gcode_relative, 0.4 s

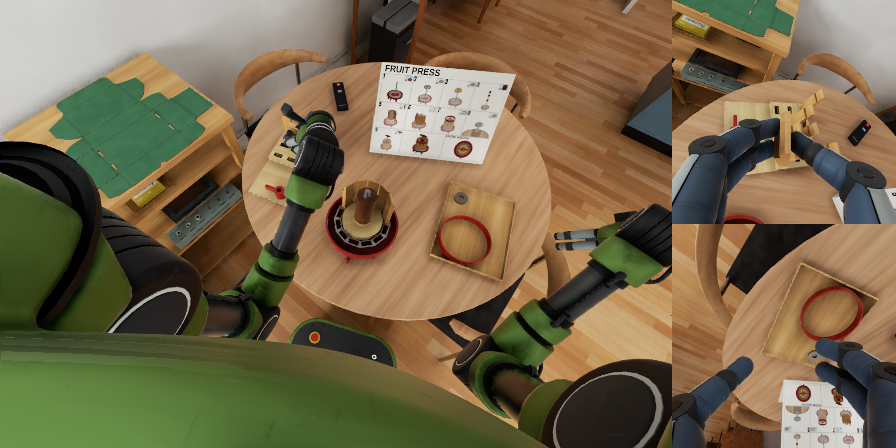R 491 -440 1000, 30 12 -95, -38 93 0, 55, tips 0 -36 145, 12 36 147, -12 35 147. L 552 259 1065, 42 62 -66, 91 -30 30, 5, tips 0 11 143, 12 -9 145, -12 -13 146. Base. Camera 91 17 1619, 41 12 -90, 29 -96 0

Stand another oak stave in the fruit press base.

T1 G91 G1 X0.0 Y0.0 Z0.0 A0.0 B0.0 C0.0 S54.9
T2 G91 G1 X-64.1 Y-63.5 Z-31.3 A1.1 B6.9 C-9.2 S0.0
